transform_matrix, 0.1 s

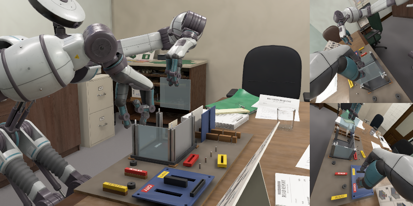R 701 -315 965, -1 0 -100, 47 88 -1, 17, tips 22 32 153, 23 84 155, 9 54 92. L 658 76 1019, -3 -4 -100, 0 100 -4, 0, tips 21 -47 154, 34 -66 155, 10 -68 155. Base. Camera 1177 -1154 1223, -43 88 -21, 90 44 -1
right matrix: -0.883 0.469 -0.009 0.701 0.469 0.883 -0.004 -0.315 0.006 -0.008 -1.000 0.965; gripper: 0.017; thumb: 0.022 0.032 0.153; index: 0.023 0.084 0.155; middle: 0.009 0.054 0.092
left matrix: -1.000 0.003 -0.029 0.658 0.004 0.999 -0.038 0.076 0.029 -0.038 -0.999 1.019; gripper: 0.000; thumb: 0.021 -0.047 0.154; index: 0.034 -0.066 0.155; middle: 0.010 -0.068 0.155
base: 0.000 0.000 0.000

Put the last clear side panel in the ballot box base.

left matrix: -1.000 -0.006 -0.028 0.659 -0.005 0.999 -0.038 0.075 0.028 -0.038 -0.999 1.019; thumb: 0.022 -0.055 0.152; index: 0.034 -0.063 0.154; middle: 0.009 -0.064 0.154
